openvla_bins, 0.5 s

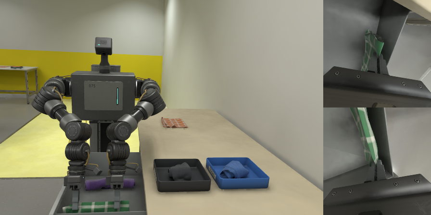R -329 378 1005, 0 99 -12, 13 -12 -98, 4. L -174 381 1025, 0 99 -12, 13 -12 -98, 4. Base. Camera 1385, 5 -97 -22

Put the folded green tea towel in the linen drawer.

123 148 164 114 128 126 11 123 148 164 114 128 126 0 128 128 128
